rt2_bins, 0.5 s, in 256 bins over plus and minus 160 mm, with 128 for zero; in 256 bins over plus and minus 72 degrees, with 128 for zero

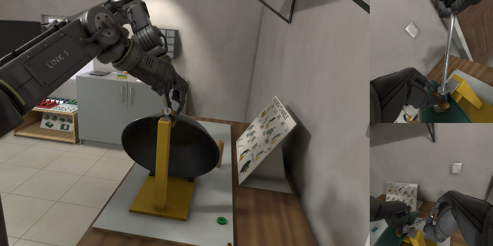R 524 -15 403, 0 72 -70, 100 -1 -1, 0, tips 15 30 90, 16 46 92, 5 37 56, -8 35 50, -18 34 45. L 534 100 315, -1 0 -100, -98 21 1, 2, tips 11 -31 104, 13 -54 105, 5 -38 52, -8 -35 47, -18 -35 43. Base. Camera 661 -631 538, -12 94 -33, 99 15 8

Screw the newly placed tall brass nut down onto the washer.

0 128 128 128 128 128 128 254 128 128 128 128 128 128 128 128 128 128 128 128 128 128 128 128 128 128 128 127 140 252 128 128 128 128 129 128 128 128 128 128 128 128 128 128 128 128 128 128
